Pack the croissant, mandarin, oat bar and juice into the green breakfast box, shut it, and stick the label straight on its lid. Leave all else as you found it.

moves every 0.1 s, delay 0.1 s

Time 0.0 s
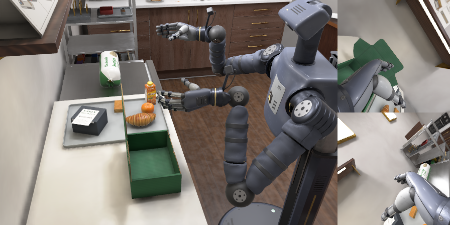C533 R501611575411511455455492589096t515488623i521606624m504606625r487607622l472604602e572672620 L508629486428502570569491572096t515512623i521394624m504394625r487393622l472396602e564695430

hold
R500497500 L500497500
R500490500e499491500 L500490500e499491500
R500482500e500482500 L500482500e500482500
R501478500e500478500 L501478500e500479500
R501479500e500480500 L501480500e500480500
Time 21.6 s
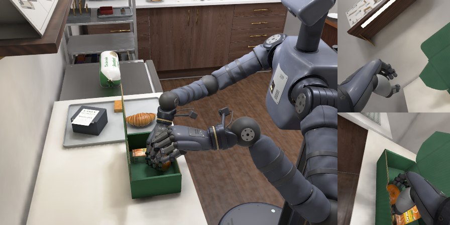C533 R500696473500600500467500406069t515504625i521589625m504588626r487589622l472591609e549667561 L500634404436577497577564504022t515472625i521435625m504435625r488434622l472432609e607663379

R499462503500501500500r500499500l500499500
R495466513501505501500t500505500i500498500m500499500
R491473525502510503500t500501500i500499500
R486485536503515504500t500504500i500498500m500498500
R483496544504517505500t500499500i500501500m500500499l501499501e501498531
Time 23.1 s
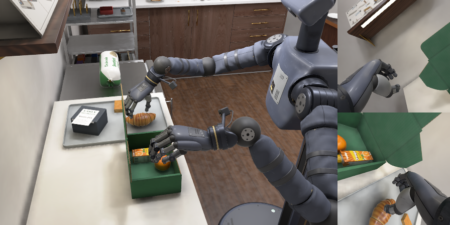C533 R473681530486598514421498438067t515506625i521587625m504588625r487588622l473588609e551659592 L500634404436577497577564504022t515472625i521435625m504435625r488434622l472432609e607663379

R476505543502509503500
R475505542502510503500
R475506542503513504500
R474506541503515505500
R474507541503516506500
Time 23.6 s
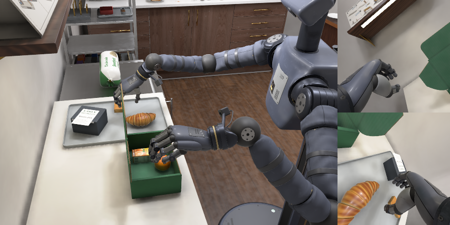C533 R458684554484596521410495456066t515506625i521587625m504588625r487588622l473588609e552657598 L501634404436577497577564504022t515472625i521435625m504435625r488434622l472432609e607663379

R474507540504517506500
R476506536504517506500
R480505528503514505500e495494494
R489503516502508503500
R497501505
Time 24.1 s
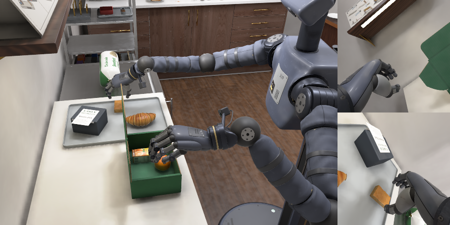C533 R446687573482593531402488482066t515506625i521587625m504588625r487588622l473588609e551656595 L500634404436577497577564504022t515472625i521435625m504435625r488434622l472432609e607663379

hold
hold
R500511501
R499523503t500503500i500496500m500496500r500496500l500498500
R498526504t500504500i500495500m500495500l500498500
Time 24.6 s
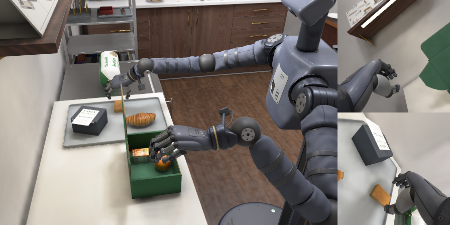C533 R445690574482593532402487483066t515506625i521587625m504588625r487588622l473588610e551656595 L501634404436577497576564504022t515472625i521435625m504435625r488434622l472432609e607663379

R498523504t500501500i500499500m500499500r500496500l500498499
R499520502t500506500i500498500m500499500
R500517502t500502500i500499500m500499500l499503499
R500509501t500503500i500498500l499501499
Rt500499500
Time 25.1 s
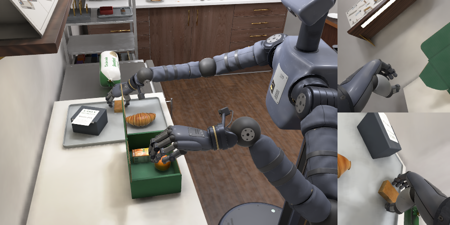C533 R444702576482593532402487483057t515512625i521583625m504584625r487584622l473586609e552660593 L501634404436577497577564504022t515472625i521435625m504435625r488434622l472432609e607663379

Rl500499500
Rt500503500i500496500m500496500r500496500l500496500
Rt500504500i500495500m500495500r500495500l500494500
Ri500495500m500495500r500495500
Rt500504500i500495500m500495500r500495500l500495500
Rt500504500i500495500m500495500r500494500l500494500
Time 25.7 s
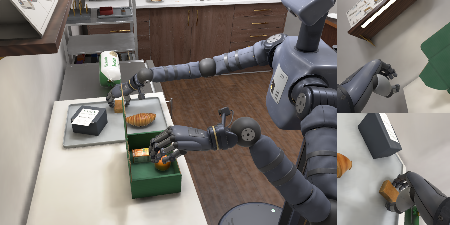C533 R445702575482593532402487483049t515514625i521578625m504579625r487579622l472579609e552660593 L501634404436577497577564504022t515472625i521435625m504435625r488434622l472432609e607663379

Rt500504500i500495500m500495500r500494500l500494500
R500500501t501500500i500499500m500495500r500494500l500495500
Rt501501500i500499500m500499500r500495500l500496500
Rt501506499i500497499l500498500
Rt500511498i500495499m500499499
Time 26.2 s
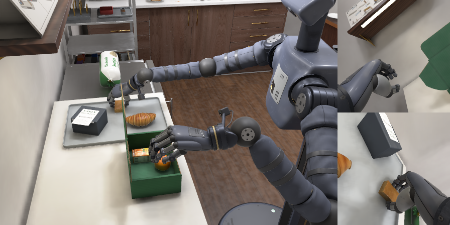C533 R444702576482593532402487483043t515516625i521574626m504573626r487570622l472571609e552660593 L501634404436577497577564504022t515472625i521435625m504435625r488434622l472432609e607663379

Rt500513498i500494499m500497499
Rt500511498
Rt500511498i500492499m500495499r500498499l500498500
hold
hold
R500485500
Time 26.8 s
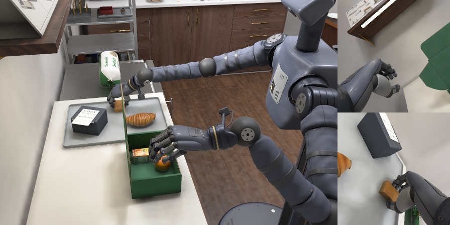C533 R444702576482593532402487483039t515519624i521573625m504573625r487568621l472569609e552660593 L500634404436577497577564504022t515472625i521435625m504435625r488434622l472432609e607663379

R501471497500499500500
R507466487500494500500
R515471474500487500500
R521480464500482500500
R524489458500478499500e507501512
